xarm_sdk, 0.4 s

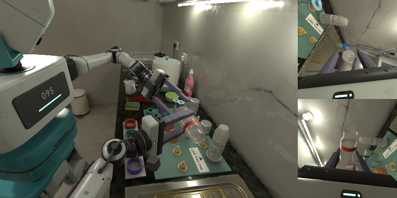R 586 48 275, 77 64 0, 0 0 -100, 54. L 562 120 275, 73 -60 -33, 47 8 88, 75. Base. Camera 498 -359 589, -9 86 -51, 99 12 3
right.set_servo_cartesian([586.0, 47.8, 275.2, -90.0, 0.1, -50.3])
right.set_gripper_position(358)
left.set_servo_cartesian([562.0, 120.5, 275.2, 110.6, 19.7, 57.5])
left.set_gripper_position(497)
base.move(0.0, 0.0, 0.0)

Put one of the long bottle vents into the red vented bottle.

right.set_servo_cartesian([559.4, 73.9, 259.1, -88.9, -9.3, -45.8])
right.set_gripper_position(305)
left.set_servo_cartesian([568.0, 152.6, 269.2, 120.8, 9.1, 51.4])
left.set_gripper_position(337)
base.move(-0.2, 0.0, 0.0)
